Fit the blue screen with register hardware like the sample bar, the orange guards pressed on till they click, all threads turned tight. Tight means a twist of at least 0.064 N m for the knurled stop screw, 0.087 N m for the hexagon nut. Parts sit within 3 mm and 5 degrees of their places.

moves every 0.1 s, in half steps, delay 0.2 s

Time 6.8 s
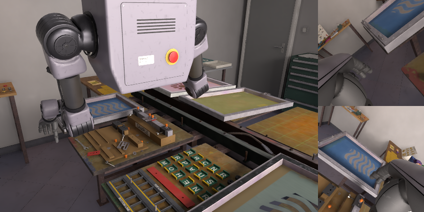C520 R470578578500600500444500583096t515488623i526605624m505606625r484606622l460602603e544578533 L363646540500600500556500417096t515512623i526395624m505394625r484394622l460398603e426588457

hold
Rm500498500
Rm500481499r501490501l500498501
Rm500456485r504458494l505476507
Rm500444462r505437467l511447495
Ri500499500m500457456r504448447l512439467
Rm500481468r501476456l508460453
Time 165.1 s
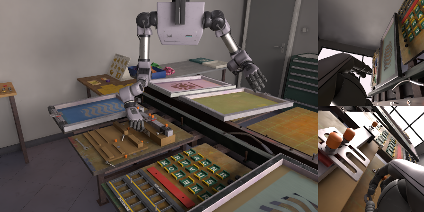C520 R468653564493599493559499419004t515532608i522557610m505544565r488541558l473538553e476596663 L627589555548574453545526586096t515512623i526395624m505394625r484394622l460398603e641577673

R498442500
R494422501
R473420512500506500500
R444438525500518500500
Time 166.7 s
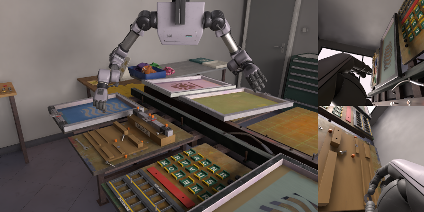C520 R415633588490599497501497400004t515532608i522557610m505544564r488542557l472539552e424572694 L627589555548574453545526586096t515512623i526395624m505394625r484394622l460398603e641577673

R397500547498536500500
R397500547498536500500
R393500547498536500500
R395500547500536500500
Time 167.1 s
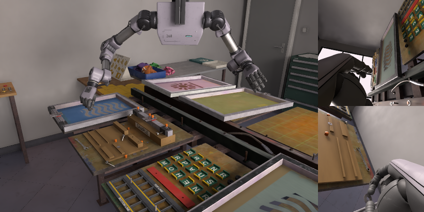C520 R394633598489599499477497403004t515532608i522557610m505544564r488542557l472539552e411554697 L627589555548574453545526586096t515512623i526395624m505394625r484394622l460398603e641577673

R398502545500534500500
R395502547498536500500
R395500549498536502500
R399498547500536502500
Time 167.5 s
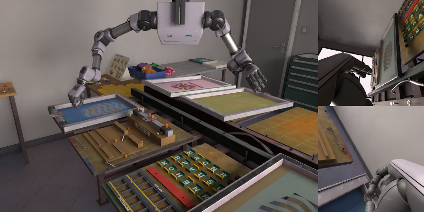C520 R373633607490599501454496411004t515532608i522557610m505544564r488542557l472539552e402540695 L627589555548574453545526586096t515512623i526395624m505394625r484394622l460398603e641577673

R397500547500536500500
R395500547498536500500
R402506543498532502500
R412516538500530502500
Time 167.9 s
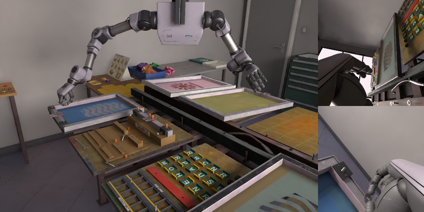C520 R351633617490599503433496426004t515532608i522557610m505544564r488542557l472539552e400536692 L627589555548574453545526586096t515512623i526395624m505394625r484394622l460398603e641577673

R439530527500522500500
R473542514
R494540503
R504522498
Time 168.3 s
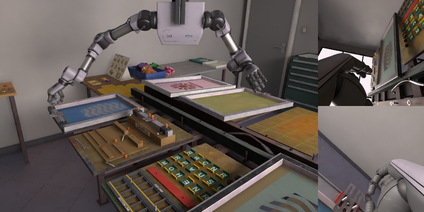C520 R333635625491600504420495441004t515532608i522557610m505544564r488542557l472539552e403546691 L627589555548574453545526586096t515512623i526395624m505394625r484394622l460398603e641577673

hold
hold
hold
hold
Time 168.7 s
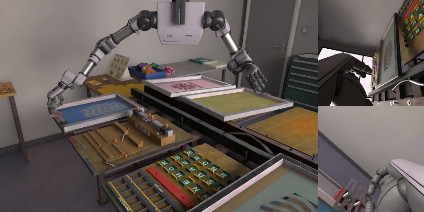C520 R333640626491599504419495442004t515532608i522557610m505544564r488542557l472539552e407553689 L627589555548574453545526586096t515512623i526395624m505394625r484394622l460398603e640577673

hold
R500500498
hold
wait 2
R500510500502502500500
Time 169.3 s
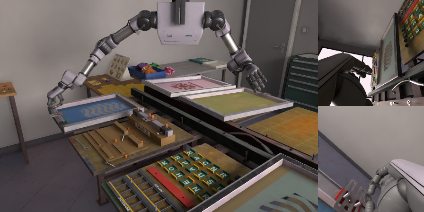C520 R333640625491599504419495442004t515532608i522557610m505544564r488542557l472539552e407554689 L627589555548574453545526586096t515512623i526395624m505394625r484394622l460398603e641577673

R500520500
R502524500
R500520500
R500512500t501504499i500494496m500501500
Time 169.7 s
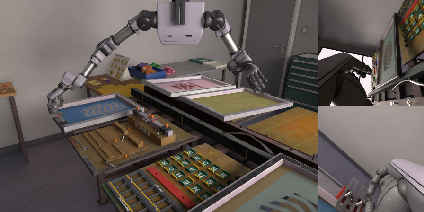C520 R333643625491599505418495442004t515532608i522557610m505544564r488542557l472539552e408556688 L627589555548574453545526586096t515512623i526395624m505394625r484394622l460398603e641577673

hold
hold
hold
R500506500500500498500i500496498
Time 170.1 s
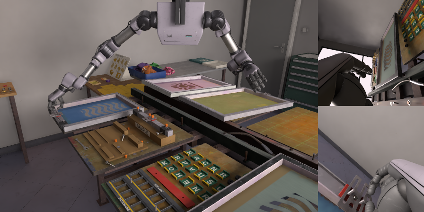C520 R333645625491599505418495442004t515531609i522557609m505545564r488542557l472539552e410559686 L627589555548574453545526586096t515512623i526395624m505394625r484394622l460398603e641577673

R500510500
R500514500
R500516500
R498520498
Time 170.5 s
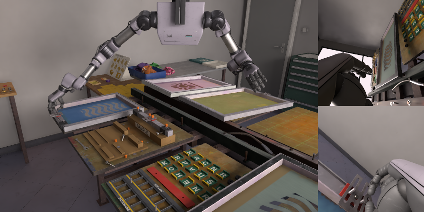C520 R333646625491599505418496442005t515531609i522556609m505545564r488542557l472539552e410560685 L627589555548574453545526586096t515512623i526395624m505394625r484394622l460398603e641577673

R500522500t502506497i500498500
R502516500t500504499i500499501
Ri500499500
Ri500498500
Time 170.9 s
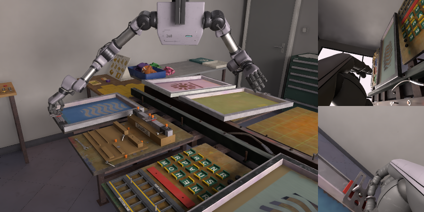C520 R333650625492600505418496442000t516535607i522554607m505545564r488542557l472539552e412564682 L627589555548574453545526586096t515512623i526395624m505394625r484394622l460398603e640577673

Ri500497499
hold
Rt500501500i500499500
R500498500t500499500i500501500
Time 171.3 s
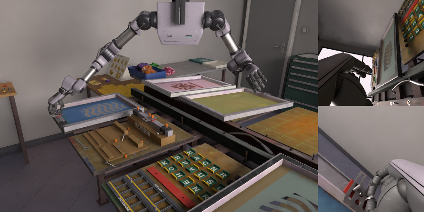C520 R333650625491599505418496442000t515536608i521553608m505545564r488542557l472539552e413564682 L627589555548574453545526586096t515512623i526395624m505394625r484394622l460398603e641577673

R500496500i500502500
R500490500t500499500
R498476500t500498500i500502500
R498460500t500496500i500503500
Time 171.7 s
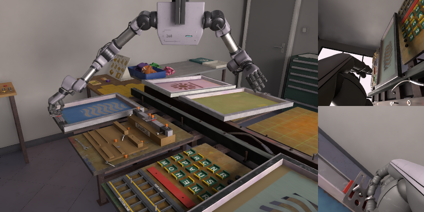C520 R333650625491599505418496442000t515535608i522554608m505545564r488542557l472539552e413564682 L627589555548574453545526586096t515512623i526395624m505394625r484394622l460398603e641577673

R500454500t501493500i501508500m500499503r500499503l500499502
R502458500i501509501m500499505r500499505l500499504
R502476500m500499507r500498506l500498505
Rt500499500m500500506r500499505l500499505
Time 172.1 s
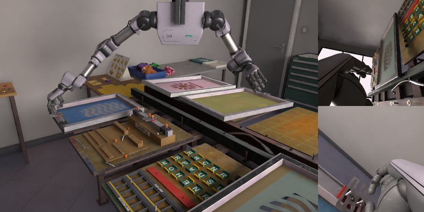C520 R333642625491599505418496442007t515530608i522560608m505544566r488541558l473539553e409557687 L627589555548574453545526586096t515512623i526395624m505394625r484394622l460398603e641577673

R500500500m500500505r500499504
Rl500500502
R498500500500502500500t500499500i500502500r500500502l500500501
R500500500500514500500t500498500l500500501
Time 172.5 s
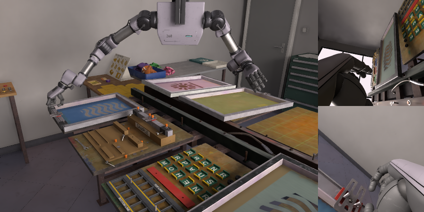C520 R333640625491599505418496442012t516528608i523565609m505544573r489540565l473537558e407554689 L627589555548574453545526586096t515512623i526395624m505394625r484394622l460398603e641577673

R502502500498528500500
R504502500494544499500
R504504500492554497500
R504504502492564497500
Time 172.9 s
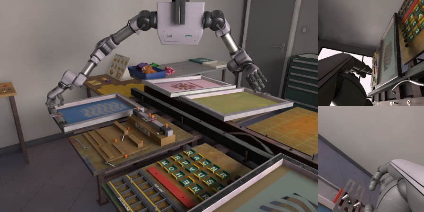C520 R333640625492600505412496454014t516526608i523567609m505544574r489540566l473537559e407555688 L627589555548574453545526586096t515512623i526395624m505394625r484394622l460398603e641577673

R504504500492570497500
R506506501492572497500
R506506501494570497500
R506504503494572497500
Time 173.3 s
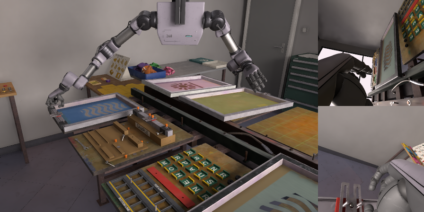C520 R334641626496600502400496498014t516526608i523567609m505544574r489540566l473537559e410560684 L627589555548574453545526586096t515512623i526395624m505394625r484394622l460398603e640577673

R506504503494570497500
R504504502494566497500
R504504500494558497500
R504504500496544500500
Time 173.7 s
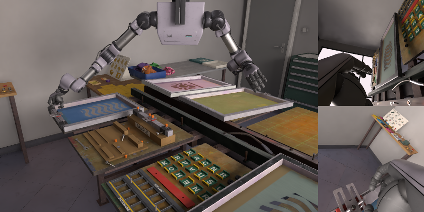C520 R335642626498600498412499547014t516526608i523567609m505544574r489540566l473537559e414567673 L627589555548574453545526586096t515512623i526395624m505394625r484394622l460398603e640577673

R504504500498530500500
R502504500498516500500
hold
hold
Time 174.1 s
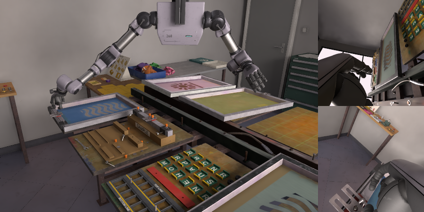C520 R336643626497600495429502570014t516526608i523567609m505544574r489540566l473537559e416569662 L627589555548574453545526586096t515512623i526395624m505394625r484394622l460398603e640577673

hold
R500512500
R500524500502500500500
R500530500
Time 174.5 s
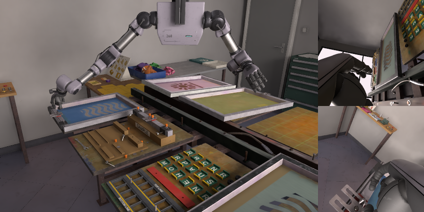C520 R336643626497600495430502571014t516526608i523567609m505544574r489540566l473537559e416569661 L627589555548574453545526586096t515512623i526395624m505394625r484394622l460398603e641577673

R500526500
R500520500
R500516498
R500510500
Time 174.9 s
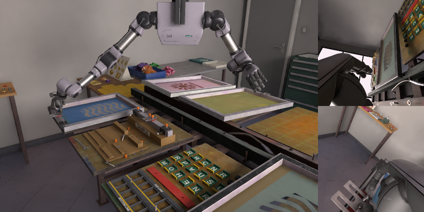C520 R336649626498600496430501571014t516526608i523567609m505544574r489540566l473537559e418570655 L627589555548574453545526586096t515512623i526395624m505394625r484394622l460398603e641577673

hold
hold
hold
Rt500502500i500499500
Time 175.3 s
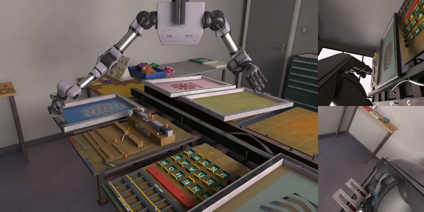C520 R336650626497600496430501571014t516526608i523567609m505544574r489540566l473537559e419571652 L627589555548574453545526586096t515512623i526395624m505394625r484394622l460398603e641577673

Rt500505500i500496500
hold
Ri500496500
Ri500496500
Rt500501500i500496500
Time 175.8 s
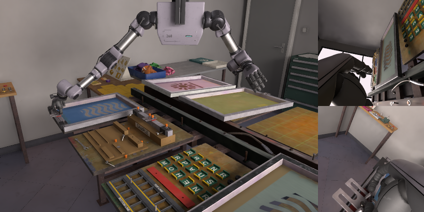C520 R336650626497600496430501571008t516530608i522563609m505544574r489540566l473537559e419571652 L627589555548574453545526586096t515512623i526395624m505394625r484394622l460398603e641577673

Rt500502500i500496500
Rt500499500i500499500
Rt500502499i500498499m500500498r500500498l500500498
Ri500498498m500500497r500500497
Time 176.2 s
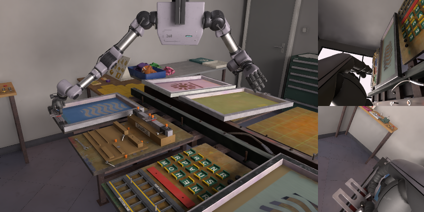C520 R336650626497600496430501571006t516531608i522560610m505544574r489540566l473537559e419571652 L627589555548574453545526586096t515512623i526395624m505394625r484394622l460398603e641577673

Rt501505498i500496498m500500497l500500497
R500494500m500500497r500500497
R502488502m500500497r500500497l500500498
R503482508m500500497l500500498
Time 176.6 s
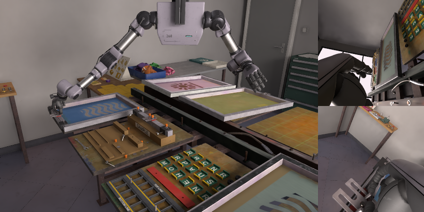C520 R336650626497600496430501571005t516531608i522559609m505544571r489540563l473537557e419571652 L627589555548574453545526586096t515512623i526395624m505394625r484394622l460398603e641577673

R507480513i500497499m500500497r500500497l500500498
R510476519m500500497l500501498
R514476521i500496499m500500497r500501498l500501498
R509484515
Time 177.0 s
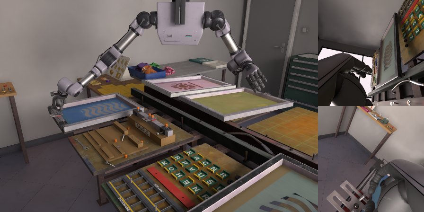C520 R337647628497600496430501571004t516532607i522559609m505544567r489540560l473537554e418571659 L627589555548574453545526586096t515512623i526395624m505394625r484394622l460398603e641577673

R504494504
Rt500504499i500496498m500501499r500501499l500501499
hold
R502500502502498498500
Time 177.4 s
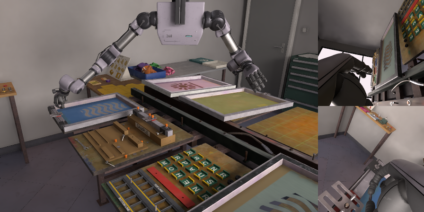C520 R338644630497600496430501571004t516532607i522558609m505544565r488541558l473538553e415569668 L627589555548574453545526586096t515512623i526395624m505394625r484394622l460398603e641577673

R508500505506490499500
R513500509512482497500
R517502514516474495500
R519502512518470496500
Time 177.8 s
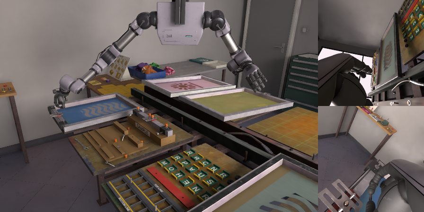C520 R339644631498600499427500568004t515532608i522558609m505545564r488542558l472539552e415569668 L627589555548574453545526586096t515512623i526395624m505394625r484394622l460398603e641577673

R521502514518468496500
R523502514521470494500
R521502514521470494500
R521502512518468496500
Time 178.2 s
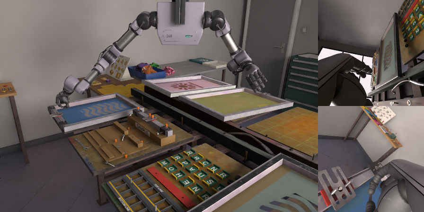C520 R343644634500599512414494551004t515532608i522558609m505545564r488542558l472539552e416569674 L627589555548574453545526586096t515512623i526395624m505394625r484394622l460398603e641577673

R523504514518468496500
R521504514518470496500
R521506512521470494500
R519510512520470496500
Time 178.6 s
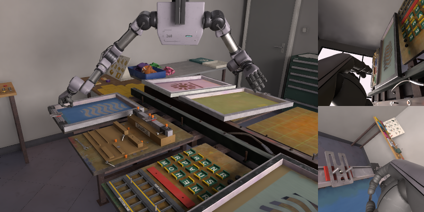C520 R348645638499597526405492529004t515532608i522558609m505545564r488542558l472539552e417569680 L627589555548574453545526586096t515512623i526395624m505394625r484394622l460398603e641577673

R521520512520470498500
R525530514520472500500
R523540514520474502500
R519544512518478504500
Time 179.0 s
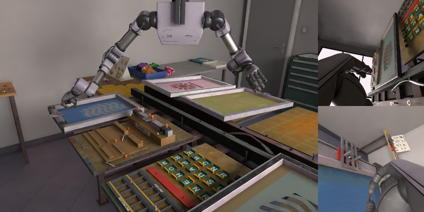C520 R352647640495592539401491507004t515532608i522558609m505545564r488542558l472539552e420571684 L627589555548574453545526586096t515512623i526395624m505394625r484394622l460398603e641577673

R513540507512484503500
R508530505506490503500
R502520500502494500500
R502516500502498500500
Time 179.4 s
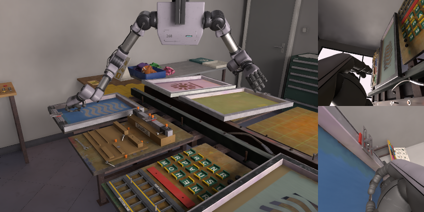C520 R355655643487587548401490492004t515532608i522558609m505545564r488542558l472539552e427577683 L627589555548574453545526586096t515512623i526395624m505394625r484394622l460398603e640577673

R502512496
R503508494
R500504496
hold
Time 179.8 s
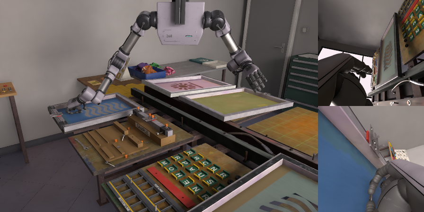C520 R356658643486586549401490490004t515532608i522558609m505545564r488542558l472539552e429580681 L627589555548574453545526586096t515512623i526395624m505394625r484394622l460398603e640577673

hold
hold
Rt501502500i500498499
Rt499500500i500499500
Rt500499500i500501500
